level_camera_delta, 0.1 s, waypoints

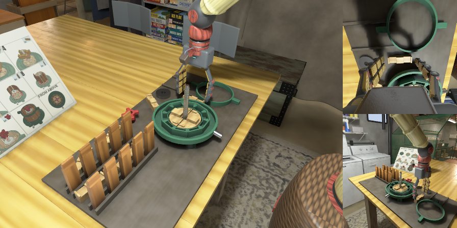R 93 495 737, 0 100 1, 83 0 -56, 95. Camera 558, 1 63 78, 100 -2 0

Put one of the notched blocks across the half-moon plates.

R501504500500500500500
